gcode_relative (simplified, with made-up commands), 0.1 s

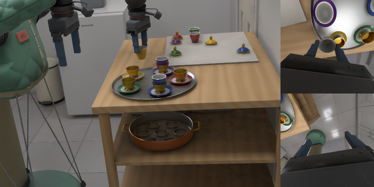R 513 -432 243, 0 0 -100, 0 -100 0, 110. L 627 21 117, 0 0 -100, -34 -94 -1, 53. Base. Camera 972 -1500 594, -21 89 -40, 98 19 -9

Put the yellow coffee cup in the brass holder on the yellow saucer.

T2 G91 G1 X-8.6 Y-13.6 Z-3.4 A0.0 B0.0 C0.0 S42.7
